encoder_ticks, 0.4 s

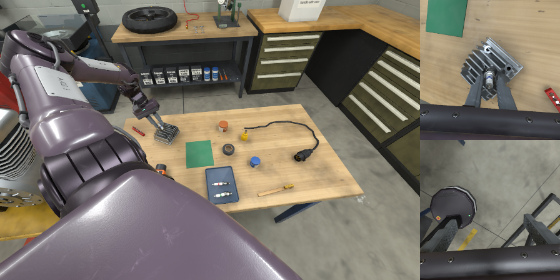R joints 31 122 -27 122 -81 27 108, 300 -463 287, 0 0 -100, 0 -100 0, 110. L joints -14 101 -31 71 -42 49 -43, 326 610 77, 16 -39 -91, -79 51 -36, 22. Torso joints 835. Base. Head 43 53. Camera 108 52 658, 44 41 -80, 69 -73 0
2403,3432,1735,3436,1121,2350,3279,110,1888,3200,1691,2850,1567,2606,1553,22,835,0,0,2048,2540,2647

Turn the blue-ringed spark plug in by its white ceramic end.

2403,3432,1735,3436,1121,2350,3279,110,1949,3128,1756,2794,1374,2537,1976,22,835,0,0,2048,2540,2647
